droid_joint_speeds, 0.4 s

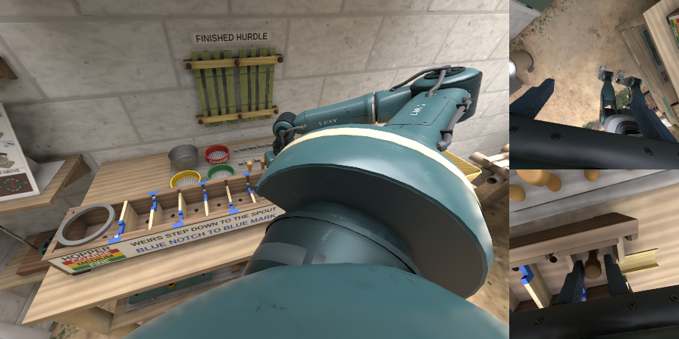R joints 69 112 -93 120 -95 68 51, 223 -504 86, -4 -1 -100, -67 -74 3, 29. L joints 154 58 -115 99 -53 115 -138, 347 316 467, 0 0 -100, 0 -100 0, 110. Torso joints 446. Base. Head -59 42. Camera 72 -71 541, 38 -64 -67, -86 -51 0

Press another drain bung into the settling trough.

[0.14, 0.13, 0.23, 0.05, 0.16, 0.33, -0.10, 0.74, 0.00, 0.00, 0.00, 0.00, 0.00, 0.00, 0.00, 0.00, 0.000, 0.000, 0.000, 0.000, 0.00, 0.00]
